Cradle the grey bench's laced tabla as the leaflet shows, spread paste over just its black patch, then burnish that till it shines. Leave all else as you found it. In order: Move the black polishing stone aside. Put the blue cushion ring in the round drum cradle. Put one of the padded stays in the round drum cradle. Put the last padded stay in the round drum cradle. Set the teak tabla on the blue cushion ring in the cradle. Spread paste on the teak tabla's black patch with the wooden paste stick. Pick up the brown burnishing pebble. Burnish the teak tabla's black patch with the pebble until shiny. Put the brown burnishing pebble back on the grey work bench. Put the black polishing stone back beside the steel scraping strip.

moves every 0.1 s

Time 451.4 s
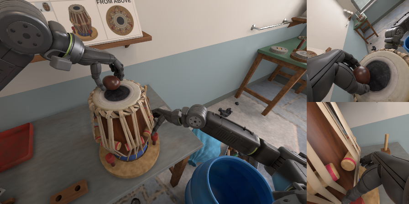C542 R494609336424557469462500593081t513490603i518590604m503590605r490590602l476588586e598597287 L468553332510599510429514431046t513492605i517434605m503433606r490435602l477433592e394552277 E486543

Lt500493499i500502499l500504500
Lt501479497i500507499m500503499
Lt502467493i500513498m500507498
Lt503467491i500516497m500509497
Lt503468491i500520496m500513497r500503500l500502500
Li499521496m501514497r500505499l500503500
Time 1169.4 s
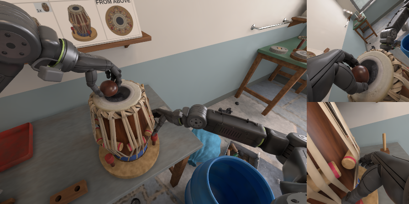C542 R494610336424557469462499592081t513489603i518589604m503590605r490590602l476588585e602586292 L466553323510599510430514430042t512488604i518435605m503432605r489437602l477438592e392555275 E486543

L491502491
L517502517
L533502533
L526503524
L507503505t503466490
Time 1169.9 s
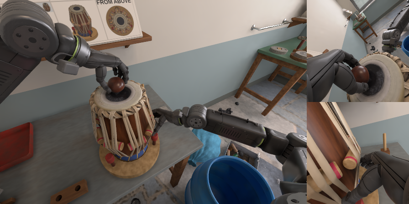C542 R494610336424557469462500593081t513489603i518589604m503590605r490590602l476588585e602586292 L473554329509599509430513430042t512488604i518435605m503432605r489437602l477438592e396554280 E486543

L494503492
hold
hold
hold
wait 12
Lt504467490
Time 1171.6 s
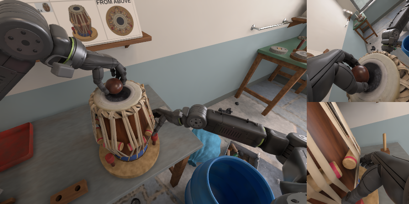C542 R494610336424557469462499592081t513489603i518589604m503590605r490590602l476588585e603586292 L471554327510599510430514430042t512487604i518434605m503432605r489437602l477438592e395555278 E486543

L492502491
L476502475
L472502471
L486503485
L510502509
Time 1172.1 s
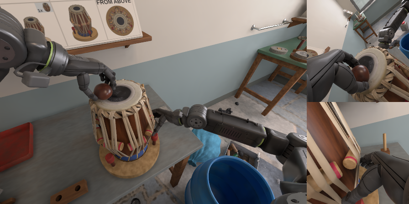C542 R494609336424557469462499592081t513489603i518589604m503590605r490590602l476588585e603586293 L465553321510599510430514430042t514487604i518434605m503432605r489438602l477438592e389556272 E486543

L533503531
L535503533
L518503515t500467490m500511498r501505499
L492503490
L469503469
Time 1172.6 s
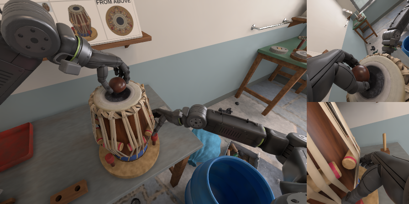C542 R494610336424557469462499592081t513489603i518589604m503590605r490590602l476588585e602586292 L472554328510599509430513430042t515487604i517434605m503432605r489438602l477438592e396555279 E486543

L466503466
L480502481
L505502504t499468490m501512498
L528503527
L533503532
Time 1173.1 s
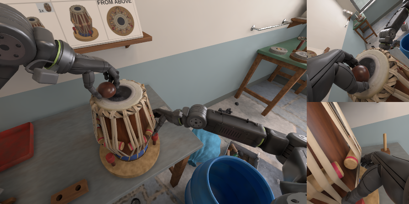C542 R494609336424557469462499593081t513489603i518589604m503590605r490590602l476588585e603586293 L469554325510599510430514430042t514487604i517434605m503432606r489438602l477438592e393555276 E486543

L521503519
L497502495
L473501472
L466502466
L477502477
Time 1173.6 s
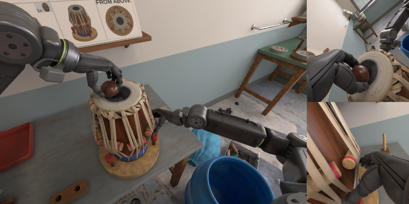C542 R494610336424557469462499592081t513489603i518589604m503590605r490590602l476588585e602586292 L469554324510599510430514430042t513487604i517434605m503432606r489437602l477438592e391556274 E486543

L500503499
L524503523
L532503532
L525503523
L504503502500499500500
